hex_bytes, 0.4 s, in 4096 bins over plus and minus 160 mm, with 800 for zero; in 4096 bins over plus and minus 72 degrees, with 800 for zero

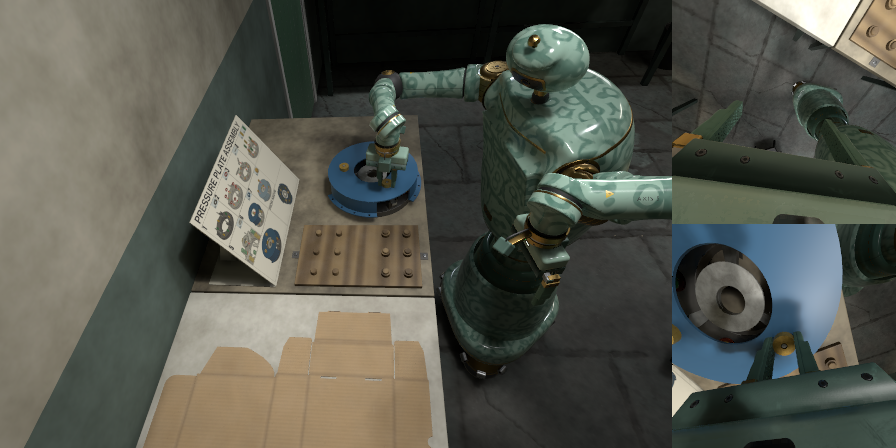R 80 840 885, 0 100 1, 96 0 -28, 27. L 315 705 456, 0 100 0, -14 0 99, 110. Base. Camera 925, -6 75 66, 100 8 0

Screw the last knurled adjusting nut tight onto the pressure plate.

80B7FE801800800813A6F800800800800800800000800800800
